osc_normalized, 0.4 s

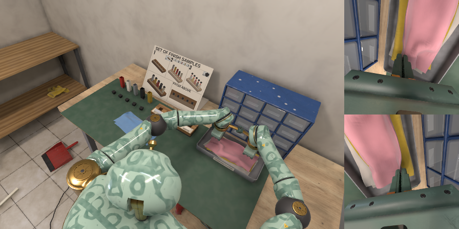R 673 -151 70, 31 -2 -95, 95 -3 31, 2. L 673 10 69, 31 -2 -95, -95 2 -31, 2. Base. Camera -14 -140 884, 58 38 -72, 59 -80 5

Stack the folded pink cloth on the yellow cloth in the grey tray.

[0.085, 0.000, -0.093, -0.003, -0.071, -0.001, 0.90, 0.080, -0.001, -0.088, -0.013, -0.071, 0.006, 0.90, 0.000, 0.000, 0.000]
